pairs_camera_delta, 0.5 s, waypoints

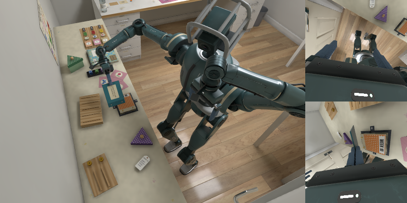R -267 -114 1277, 28 96 9, -22 -2 97, 2. L 192 21 790, -2 61 79, -55 -67 50, 110. Base. Camera 1114, 2 -61 -79

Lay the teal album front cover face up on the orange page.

R: position x=+50 y=+30 z=+82 rotation rx=-24.1 ry=+5.1 rz=-5.5 grip=-1 | L: position x=+0 y=+0 z=+0
